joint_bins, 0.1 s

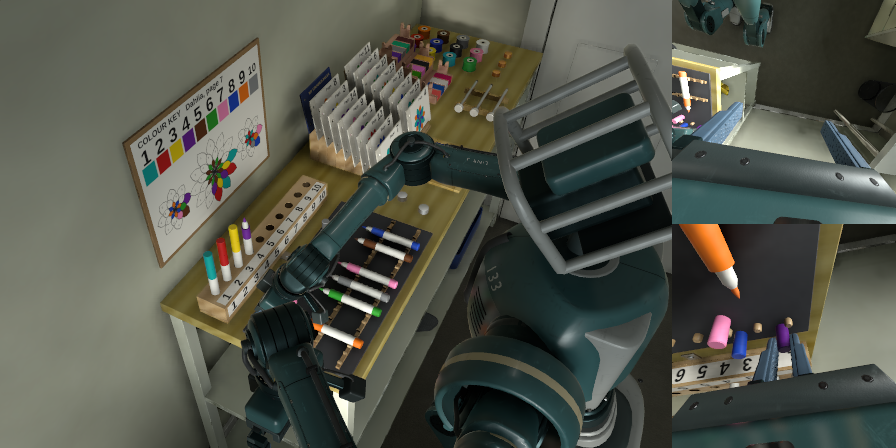R joints 85 4 -103 82 -124 70 -97, 541 60 35, 51 5 -86, -9 100 1, 17. L joints 8 111 14 127 120 -94 39, 295 342 259, 0 0 -100, 0 100 0, 110. Torso joints 348. Base. Camera 61 661 1022, 33 -63 -70, -88 -47 0

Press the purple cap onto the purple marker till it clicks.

133 132 131 132 133 131 125 1 128 128 128 128 128 128 128 255 128 128 128 128
